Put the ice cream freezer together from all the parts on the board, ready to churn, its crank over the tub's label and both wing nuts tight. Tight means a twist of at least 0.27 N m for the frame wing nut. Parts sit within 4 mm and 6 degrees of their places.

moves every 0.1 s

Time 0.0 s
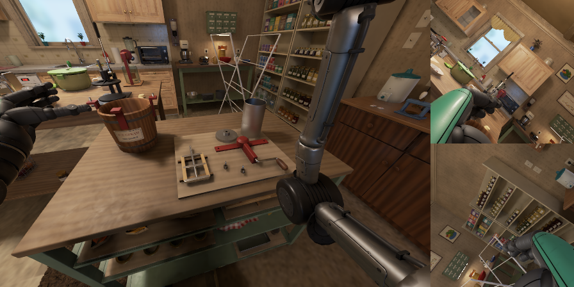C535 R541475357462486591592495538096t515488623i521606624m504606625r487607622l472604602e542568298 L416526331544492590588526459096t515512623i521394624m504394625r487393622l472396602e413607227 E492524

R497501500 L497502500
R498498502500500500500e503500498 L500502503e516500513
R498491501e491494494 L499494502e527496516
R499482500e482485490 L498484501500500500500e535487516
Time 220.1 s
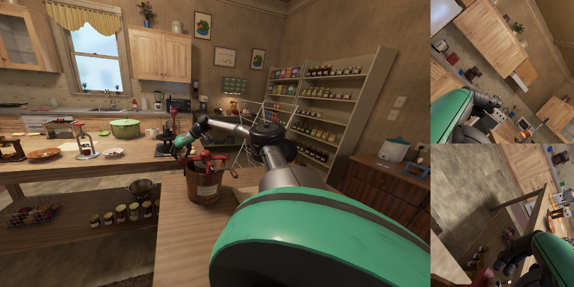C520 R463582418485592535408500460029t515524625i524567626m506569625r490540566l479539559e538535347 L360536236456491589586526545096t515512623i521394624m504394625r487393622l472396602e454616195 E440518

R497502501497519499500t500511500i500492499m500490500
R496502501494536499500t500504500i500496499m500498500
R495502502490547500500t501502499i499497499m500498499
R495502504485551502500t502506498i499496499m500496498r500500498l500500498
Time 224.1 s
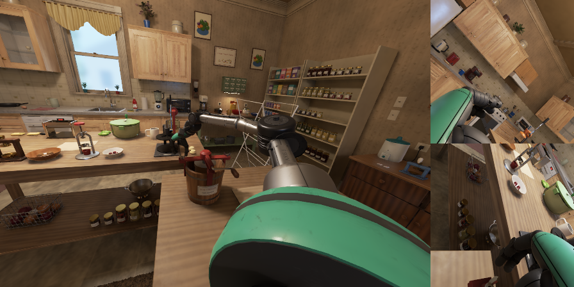C520 R462578418506598521405500530046t515516625i524577626m506577625r490540566l479539559e542529345 L360536236456491589586526545096t515512623i521394624m504394625r487393622l472396602e454615195 E440518

R502507500515449499500
R503511501511455501500
R501515502506466501500
R499513502502479501500
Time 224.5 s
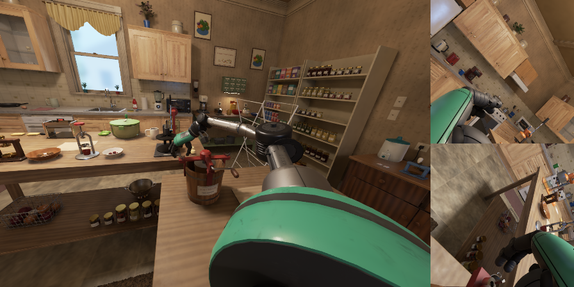C520 R463581418488593536405500469046t515516625i524577626m506577625r490540566l479539559e540534347 L360535236456491589586526545096t515512623i521394624m504394625r487393622l472396602e453615195 E440518

hold
R499503501500498500500
hold
Rt500501500i500499500m500499500
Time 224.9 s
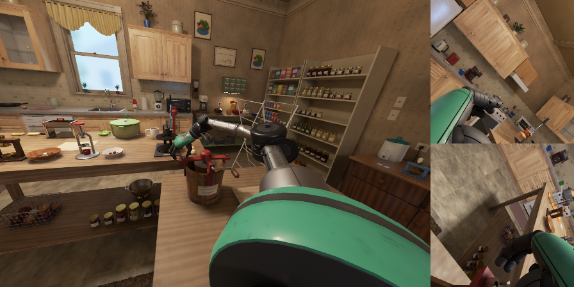C520 R463582418485592535408500461046t515516625i524577626m506577625r490540566l479539559e539534347 L360535236456491589586526545096t515512623i521394624m504394625r487393622l472396602e454615195 E440518

R499501501t500507500i500493500m500493500
R500501500t500512500i500487500m500488500
Rt500512500i500487500m500488500
Rt500512500i500491500m500488500
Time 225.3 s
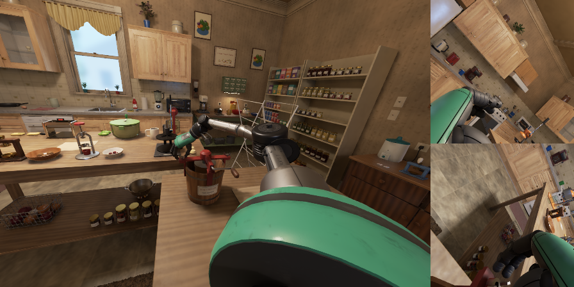C520 R463582417485592535408500461024t515527625i524565626m506566626r490540566l479539559e539534347 L360536236456491589586526545096t515512623i521394624m504394625r487393622l472396602e454615195 E440518

R498502501498511499500t500505500i500494500m500494500
R496502501495529498500t500501499i500498499m500499499
R495502501491543499500t501505498i500497499m499498498r500500499l500500499
R495502502486550501500t502508497i499497498m499496497r500500497l501500497
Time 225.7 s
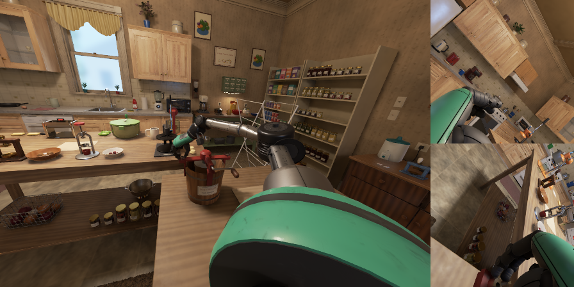C520 R463582417498595532400500495018t514529625i524560625m506563625r490540566l479539559e543533346 L360535236456491589586526545096t515512623i521394624m504394625r487393622l472396602e454615195 E440518

R496502504483553504500m500496498
R496502505482554507500t502508498i500497500m500495499r500500497l501501497
R497502505485553508500i500498500r500500497l501500497e495479496
R498502505490551508500r500500497l500500498e494475494
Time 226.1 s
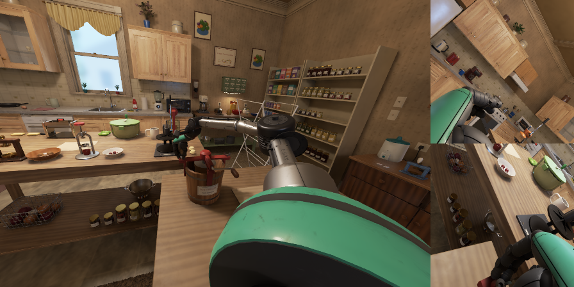C520 R463583417504600506424500565012t514532624i523556624m506561625r490540562l479540555e541527345 L360535236456491589586526545096t515512623i521394624m504394625r487393622l472396602e453615195 E440518

R499502504494550506500r500500497l500500498
R500502503496551506500t502507499r500500497l500500498
R501502502497554507500i500499500m500496499l500501498
R503503501499556512500r500501498
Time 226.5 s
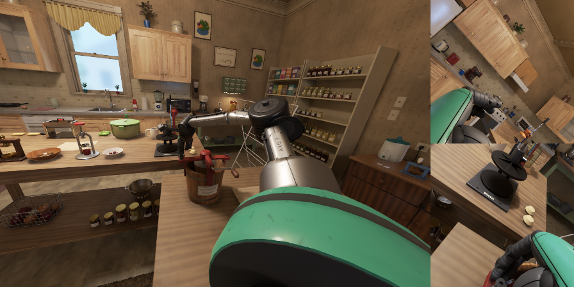C520 R463582418494600499486500599011t515533624i523556624m506561625r490540558l479540553e534517343 L360536236456491589586526545096t515512623i521394624m504394625r487393622l472396602e454615195 E440518

R504503500502556516500i500498499m500495498l500501499
R504503498505555517500
R504504497507555515500t500506498i499497499r499501499l500501499
R503503497508556510500
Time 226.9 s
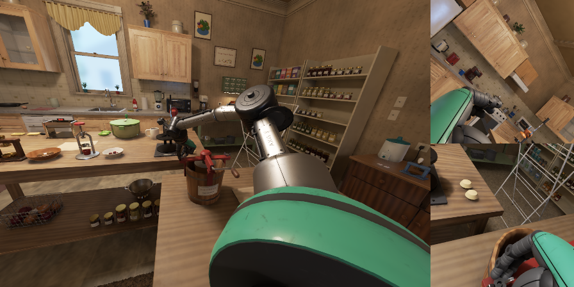C520 R464582418476595518560500580011t516533624i523556624m507561625r490541557l478541552e524512341 L360536236456491589586526545096t515512623i521394624m504394625r487393622l472396602e454615195 E440518

R501503497506555506500e457509499
R500504497503539502500t499508498i500499500m499497500r500501499
R500504498501518501500
hold
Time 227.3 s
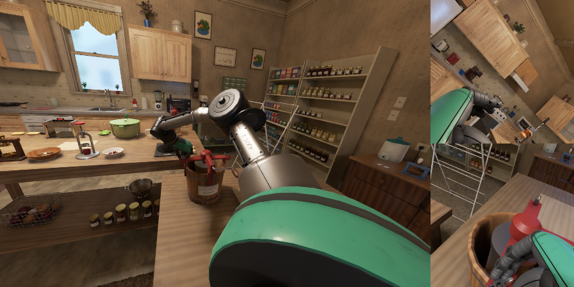C520 R465582417486592536593500537011t515531624i523555624m507560625r490542556l478541551e511516340 L360536236456491589586525545096t515512623i521394624m504394625r487393622l472396602e454615195 E440518

R501504499499500500500
Rt500508498
R501504499499498499500t500504499m500499500
R501505498499496500500t500500499i500501500m500501500
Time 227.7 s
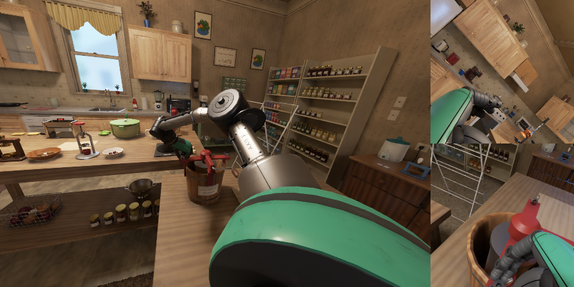C520 R464582417486592536593500537012t516530625i523555624m507559625r490542556l478541551e510516340 L360536236456491589586525545096t515512623i521394624m504394625r487393622l472396602e454615195 E440518

R501501499498487500500t500499500i500502500m500502500
R501497500497477499500t499499500i500503500m500503500
R500492502495464495500t499498500i500503500m500503500
R497490504492452492500t499497499i500505500m500505500r500500501
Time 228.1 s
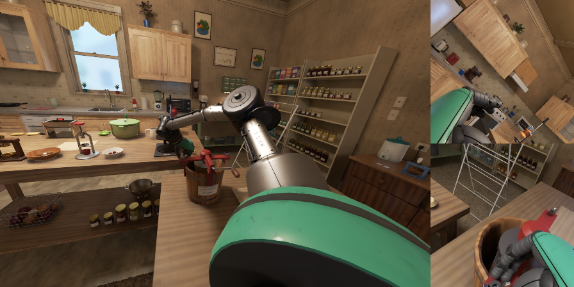C520 R465580417479594527577499563017t516528625i523558624m507562625r490542556l478541551e521513341 L360535236456491589586526545096t515512623i521394624m504394625r487393622l472396602e454615195 E440518

R495493505491446487500t500492500i500513501m500510501r500498503l501498503
R494498504492446483500t500488500i500517501m500514501r500498506l500498505
R493501503496446482500t500491500i500514501r500499504l500499504
R493501502499445484500l500500502
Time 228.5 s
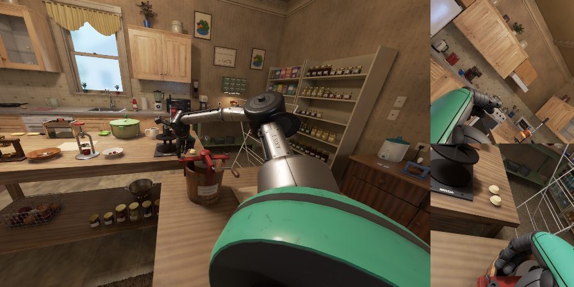C520 R464578417491600502512499599043t515517624i523575625m507575626r490540561l478539555e532516342 L360535236456491589586526545096t515512623i521394624m504394625r487393622l472396602e453615195 E440518

R495501501501446489500r500500502l500500502
R497500501502447493500
R498501500504448494500r500500502
R497501499508447493500r500500502l501500502
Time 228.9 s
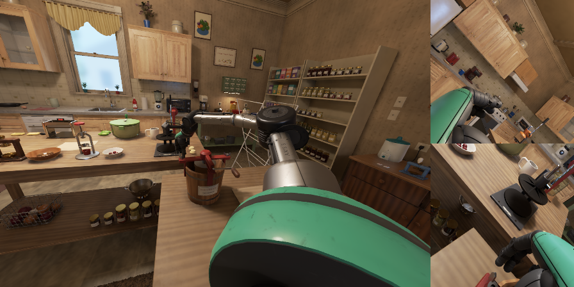C520 R463578417504600503440500580046t515516624i523577626m507577626r490540563l478539557e541524344 L360535236456491589586526545096t515512623i521394624m504394625r487393622l472396602e453615195 E440518

R497502498512447492500r500500502
R499501498516447492500r500500502
R501503499517448494500l500500501
R502506500515449498500
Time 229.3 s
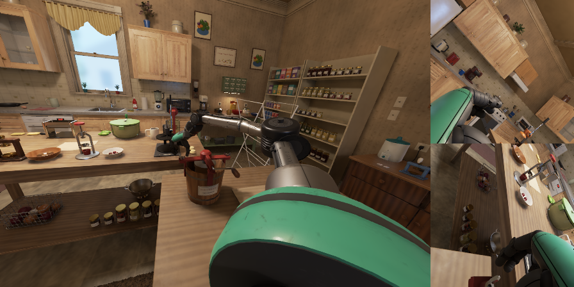C520 R463578416505596527401500517046t515516624i523577626m507577626r490540566l479539559e545531345 L360535236456491589586526545096t515512623i521394624m504394625r487393622l472396602e454615195 E440518

R502510500512453500500
R502513501507462501500
R501514502503474501500
hold
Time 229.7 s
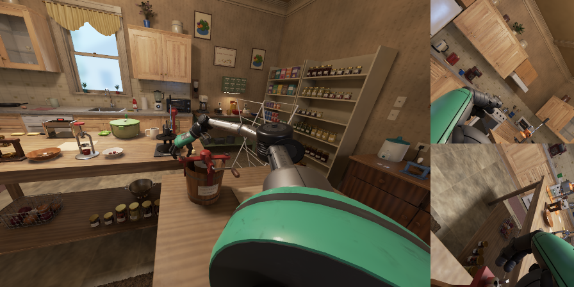C520 R464582416486592536407500463046t515516624i523577626m507577626r490540566l478539559e541534346 L360535236456491589586526545096t515512623i521394624m504394625r487393622l472396602e453615195 E440518

R498504502500496500500
R498501501
hold
hold
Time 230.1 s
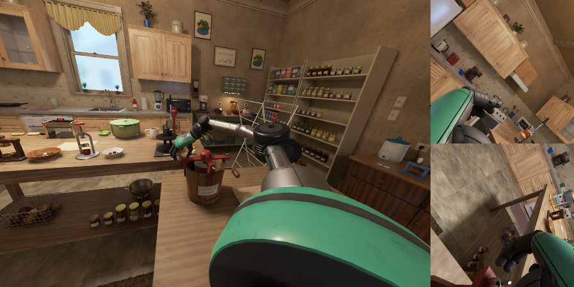C520 R463582417485592536408500460046t515516624i523577626m507577626r490540566l478539559e540534347 L360535236456491589586526545096t515512623i521394624m504394625r487393622l472396602e453615195 E440518

R498501502t500502500i500498500m500498500
Rt500507500i500492500m500492500
Rt500512500i500488500m500487500
R498501501499503500500t500511500i500487500m500487500
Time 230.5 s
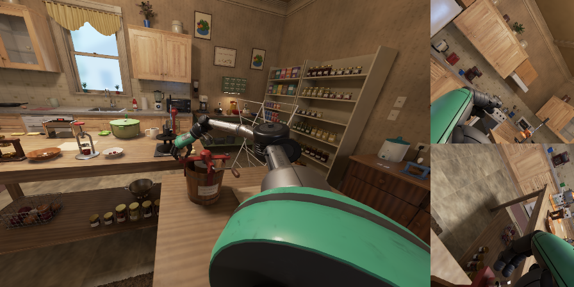C520 R463582417485592536408500460028t515524624i523567626m507567626r490540566l478539559e540534347 L360535236456491589586526545096t515512623i521394624m504394625r487393622l472396602e454615195 E440518

R497502501497519499500t500510500m500494499
R495502502494536499500t500509500i500494499m500494499
R494502502490547500500t500500499i500499499m499497499
R494502504485551502500t501502498i500499499m499496498r500500497l501500498
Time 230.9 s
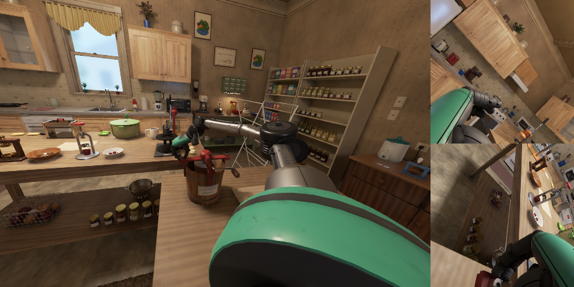C520 R463582417502596528401499511019t514528624i523560625m506563626r490540566l478539559e544532346 L360535236456491589586526545096t515512623i521394624m504394625r487393622l472396602e453615195 E440518

R495503505482554505500t502503498m499496498e496479496
R497503506482555508500m500497499r500500497l501500497e494476495
R499502505486553509500t501505499r500500497e494475494
R499502504491550508500t501506499i500499500l500500498e490473493
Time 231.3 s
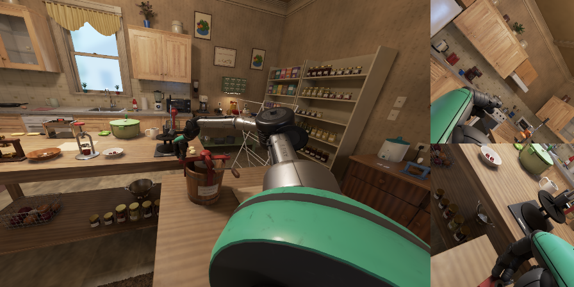C520 R463583417503600503435499576017t515529623i523560625m506562625r490540562l479539556e540524344 L360536236456491589586526545096t515512623i521394624m504394625r487393622l472396602e454616195 E440518

R499502503495549507500r500500497l500500498e484470491
R500502502497551507500l500500498
R501502502497554509500t502506499i500498500m500496500r500501497l500501498
R502503501499555513500t502506499m500495499l500501498
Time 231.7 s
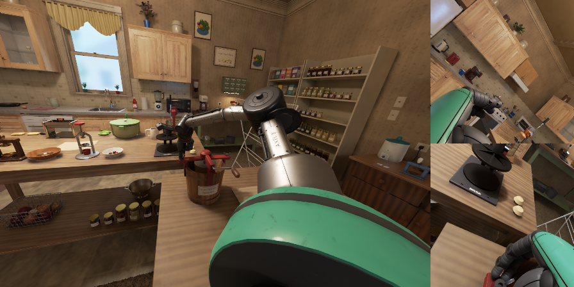C520 R463582418490600501503499600015t514530624i523558625m507561625r490541559l479540553e531513341 L360535236456491589586525545096t515512623i521394624m504394625r487393622l472396602e454615195 E440518

R503503500502555516500t502506499i500498500r500501498l500501498
R503504499505555516500t502507498i500498499r500501498l500501498
R502504498507556515500t502508498m499496499e478498498
R501503498508557510500i500498500r499501499l500501499e472512503
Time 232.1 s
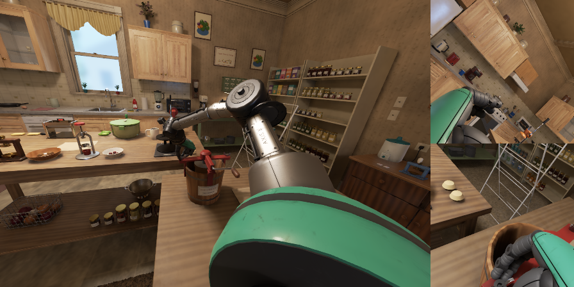C520 R464582418477594524572500569012t515531624i523556624m507560625r490542556l478541551e520510340 L360536236456491589586526545096t515512623i521394624m504394625r487393622l472396602e454616196 E440518

R500504498506552505500e468521505
R499505499502533501500e478517503
Re494505501
R500504500
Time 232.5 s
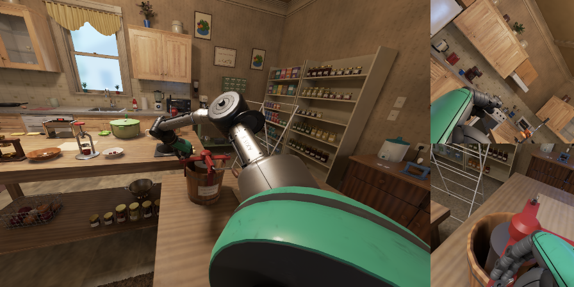C520 R464582418487592536593500536012t515531624i523555624m506559625r490542556l478542551e510518341 L360536236456491589586525545096t515512623i521394624m504394625r487393622l472396602e454616195 E440518

hold
Rt501505499m500498500
R500505499499498500500t500502500m500499500
R501504498499494500500t499500500i500501500m500501500
